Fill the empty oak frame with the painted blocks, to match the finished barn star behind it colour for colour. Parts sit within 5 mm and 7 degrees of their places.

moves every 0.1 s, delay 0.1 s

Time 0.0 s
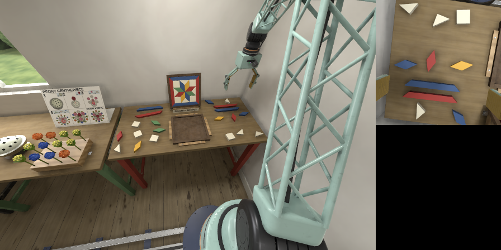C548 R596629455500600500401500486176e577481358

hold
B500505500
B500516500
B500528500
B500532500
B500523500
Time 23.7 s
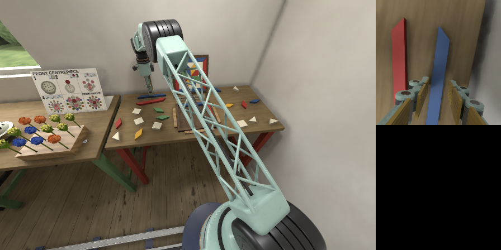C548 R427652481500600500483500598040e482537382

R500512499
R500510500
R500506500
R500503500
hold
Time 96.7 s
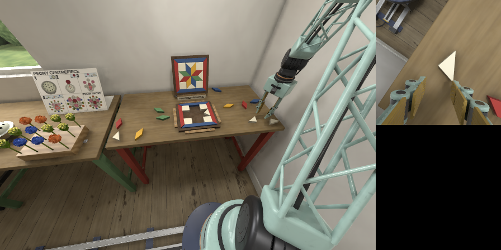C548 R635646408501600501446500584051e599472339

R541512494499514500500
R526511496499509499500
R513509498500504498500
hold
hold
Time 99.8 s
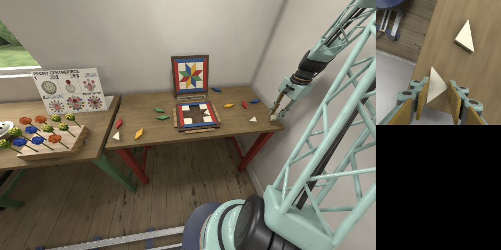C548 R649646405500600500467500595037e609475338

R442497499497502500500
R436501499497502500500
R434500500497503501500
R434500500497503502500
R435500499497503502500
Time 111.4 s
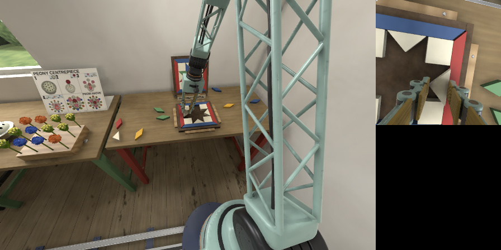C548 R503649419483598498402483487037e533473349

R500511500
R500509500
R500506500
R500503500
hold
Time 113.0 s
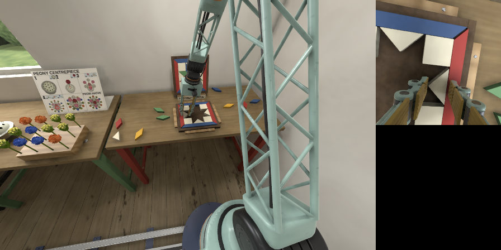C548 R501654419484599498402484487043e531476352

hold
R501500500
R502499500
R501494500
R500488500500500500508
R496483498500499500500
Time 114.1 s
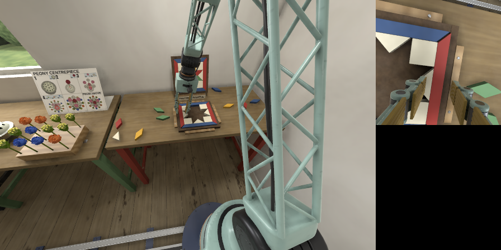C548 R492646415485599498402485485051e527472344

R441500474501496498500
R441500474501496498500
R440500474500496499500
R440500474500496499500
R440500474500495499500
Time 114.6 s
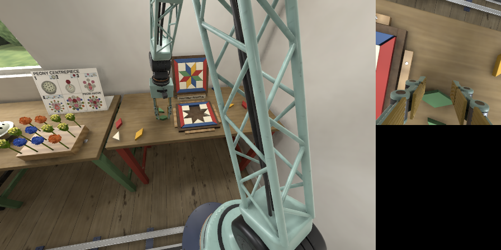C548 R461646401491600499403491477051e507472335

R441500473500495499500
R441501474500496500500
R440500474500496500500
R440500474500496499500
R440501474499496499500
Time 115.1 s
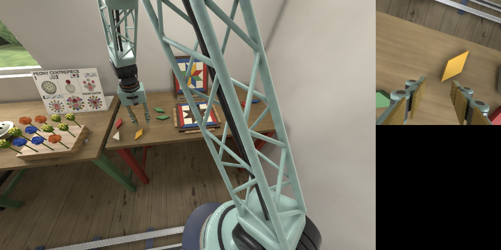C548 R429646387496600500405496470051e487475327

R441504474499496500500
R444507476500496500500
R450510478500496500500
R461512483500497500500
R476512490
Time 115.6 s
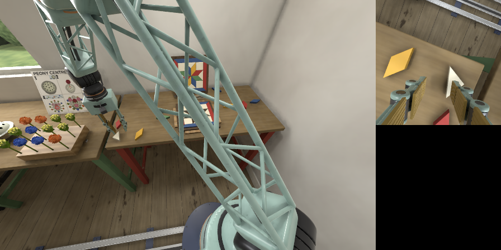C548 R398648373501600500407501463051e467484320

R488509495
R496504499
hold
hold
hold
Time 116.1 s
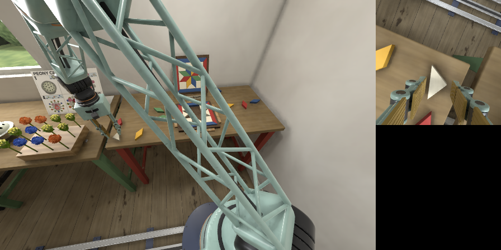C548 R391652370501600500408501462051e461488319

R500506500
R500510500
R500512500
R501510500
R501507500
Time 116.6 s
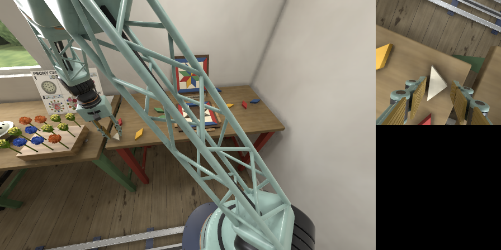C548 R391655370500600500408500462051e461489320

hold
R500500499
R499500500500500500460
R500500500500500500460
R500500500500500500460
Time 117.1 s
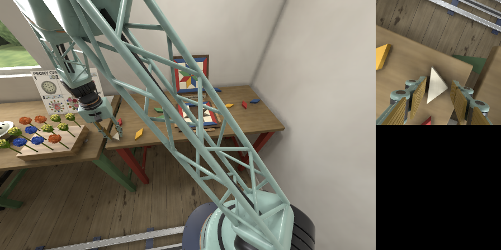C548 R391657370500600500408500462051e460490321

R500500500500500500460
R500501500500500500490
R500500500500500500490
R500500500500500500490
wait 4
R500494500
R500487500
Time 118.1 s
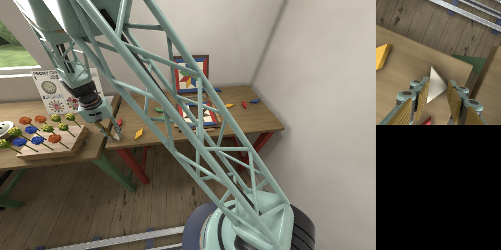C548 R391657370500600500408500462037e460490321

R502479500500499500500
R505477502500498500500
R515478508500496499500
R526485515500492499500
R539492522501488500500
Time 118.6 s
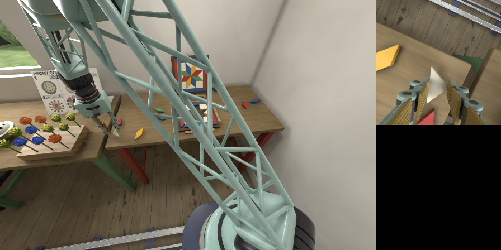C548 R394647372500600501409500458037e466484318

R549497527502486500500
R555499530502485499500
R557500531503484498500
R558500531503483498500
R558499530503483498500
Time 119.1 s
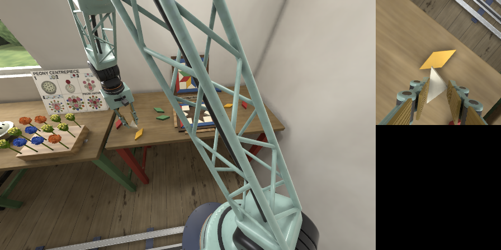C548 R420645386498600503423500436037e481477324

R557500531503484497500
R556500531504484497500
R556500531504484497500
R557500530504484497500
R557500531503483497500
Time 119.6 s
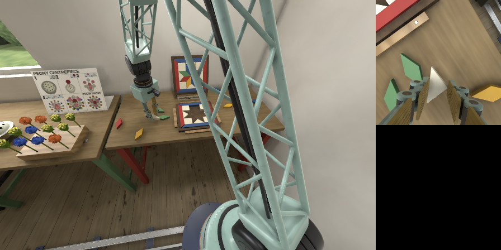C548 R451645402497600507447505415037e499473332

R557499531503483497500
R557500531503484496500
R557500531504484496500
R557500531504484496500
R557500531504484496500
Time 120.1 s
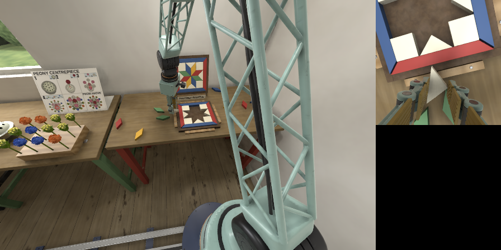C548 R482645419497599511477510403037e516471339

R556502531504484496500
R554503531504485496500
R547505527504487497500
R538506521503490497500
R524505513502494497500
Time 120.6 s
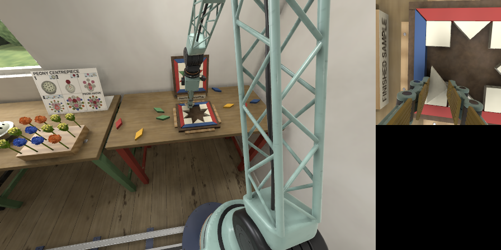C548 R510646435496599515506515401037e532473347

R512504507502497497500
hold
R500501501
hold
hold
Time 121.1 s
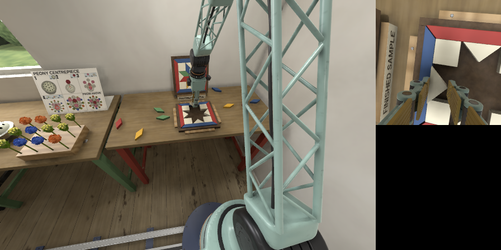C548 R517648438498599517513517402037e535474350

R500502499
R500504499
R500508500
R500510500
R500511500
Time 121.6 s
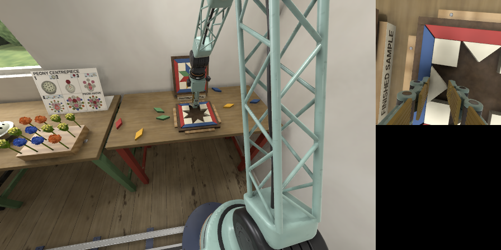C548 R517649438498599517513517402037e534475351

R500509500
R500507501
R500504501
hold
R500500500500500500510
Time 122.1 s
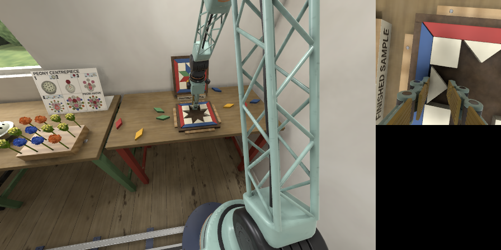C548 R517654438498599517513517402037e534477353

R500500500500500500506
hold
hold
hold
R499500502
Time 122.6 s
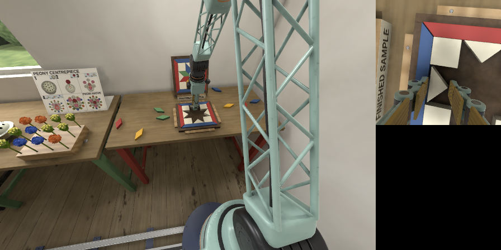C548 R517654438498599517513517402043e534477353

R499500505
R499500505
hold
R500500501
hold
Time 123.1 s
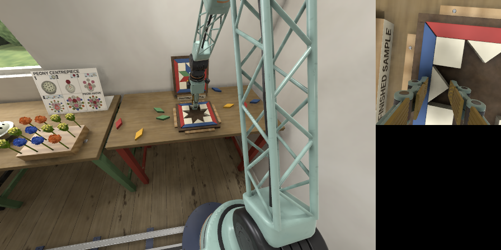C548 R517654440498599517513517402043e534478354

hold
R500500500
R500499499
R500494499
R501489499500500500508
R503484502
R508482507500501500500
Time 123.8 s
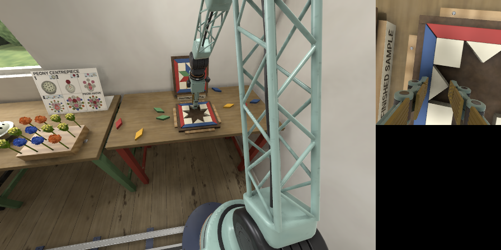C548 R517651440498599517513517402045e534476353

R519487513499502501500
R531493519497504501500
R543499527496506501500
R549500533497506500500
R552501536497507500500
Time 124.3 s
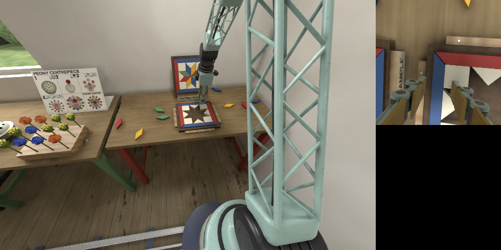C548 R533645450498599513506513401051e542477355

R551500538497507500500
R549501541497507499500
R546502544498507499500
R543502547498507498500
R540501550498507498500
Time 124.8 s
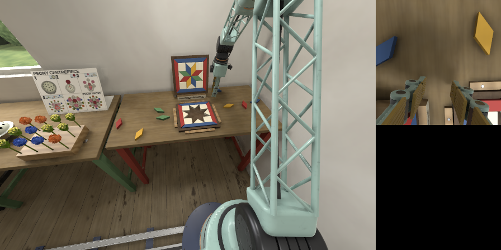C548 R559645472498600505493505400051e557490370

R532504554498507498500
R525508556499507498500
R514513551500506498500
R506514542501505498500
R501512528501503499500
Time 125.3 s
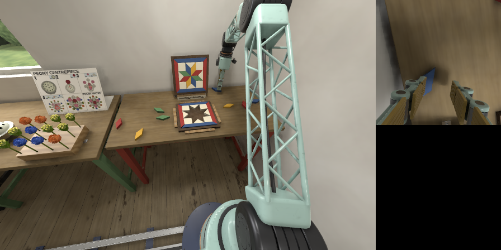C548 R573648499499600499481498402051e565516390

R499510515
hold
R498501501503500499500
hold
hold
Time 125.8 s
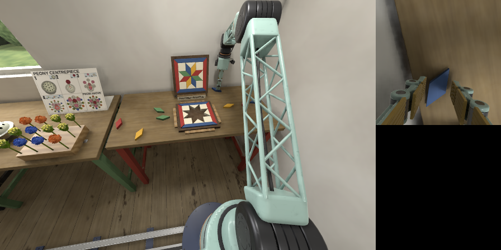C548 R573652505500600499479499402051e565526395

R500505501
R500509501500501500500
R500512500
R500509500
R500506500
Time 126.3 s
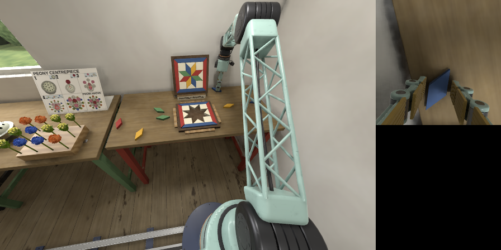C548 R573655505500600500479500402051e565527396

hold
hold
R500500500500500500460
R500501500500500500460
R500501500500500500460
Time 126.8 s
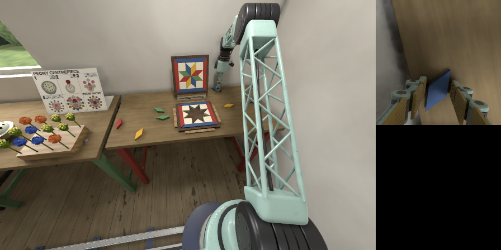C548 R573657505500600500479500402045e565527396

R500500500500500500462
hold
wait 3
R500494500
R500487499
R500479498
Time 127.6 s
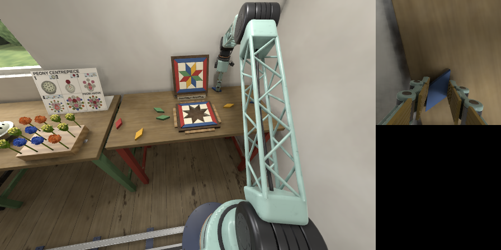C548 R573655505500600500479500402037e565527396

R500476495
R501478484500502499500
R501484471501504499500
R498491457502505499500
R494495446501506499500
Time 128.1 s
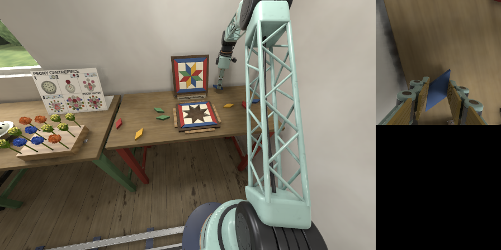C548 R573645496501600502475503403037e565514388

R486498441501507498500
R477499441500508498500
R468499444500508498500
R461499448499508499500
R455499453499508499500
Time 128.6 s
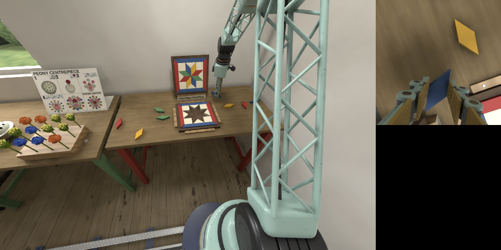C548 R561645465505600509461510408037e558488368

R452500457499508499500
R449500460500508499500
R446500463501507500500
R445501466501507500500
R446503468501507500500
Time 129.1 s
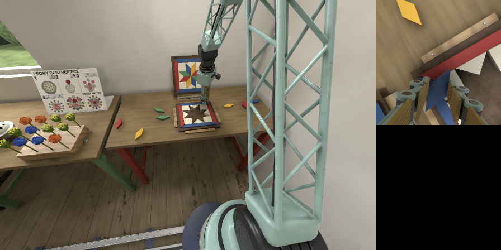C548 R535645442509599512449515415037e541476353

R452505472501507500500
R461506477500505501500
R476506485500503501500
R488505492
R495503498499501502500
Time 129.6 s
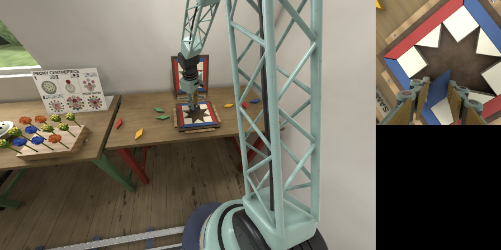C548 R515647430512598514441519421037e527473346

hold
hold
hold
R500502500
R500504500
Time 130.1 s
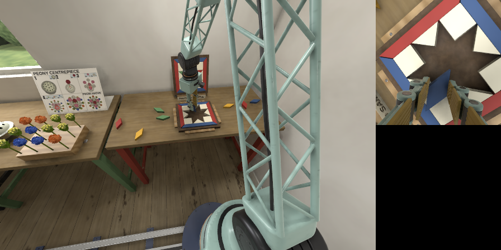C548 R514648430510599513440517422037e527473347

R500508500
R499510500
R499511501
R500509501
R500506501
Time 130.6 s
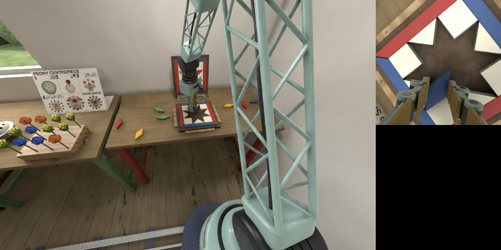C548 R514652430510599513440517422037e526475349

R500503500501500500500
R500501500
R500501500500500500510
R500501500500500500506
R500501500500500500500
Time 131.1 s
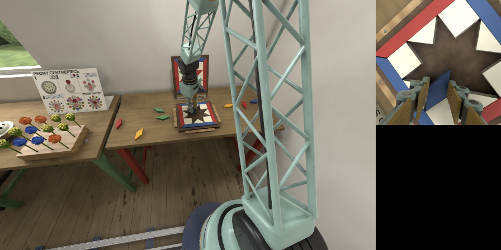C548 R514654430510599514440517422038e526476350

hold
hold
R501499501
R502499503
R502500503
hold
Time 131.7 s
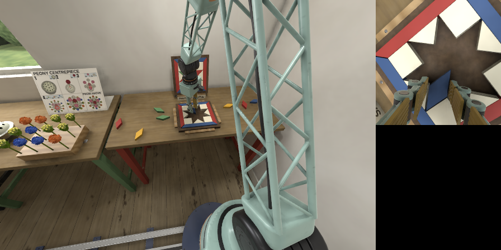C548 R514654431510598514440517422044e526476351

R501500501
hold
hold
hold
R499500499
R499499498
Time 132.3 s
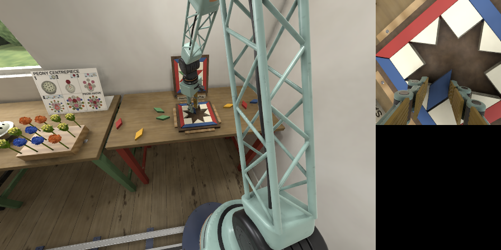C548 R515654431510598514440517422044e526477351

R499494499
R499489500500500500508
R497484501499499500500
R492482502499497500500
R478486502498494500500
